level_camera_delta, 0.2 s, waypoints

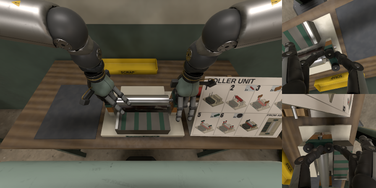R 163 425 262, 0 100 0, 5 0 -100, 26, tips 0 -23 145, 23 84 142, 0 20 147, -23 84 142. L -145 423 262, 0 100 0, -90 0 43, 27, tips 0 24 145, 23 -93 137, 0 -20 147, -23 -95 136. Base. Head 0 55. Camera 559, 0 82 57, 100 0 0

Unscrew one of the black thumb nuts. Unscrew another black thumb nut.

R500500500500551500511t500494500i500509495m500506500r500509495 L500500500500551500510t500505500i500496497m500495500r500496497 B500500500
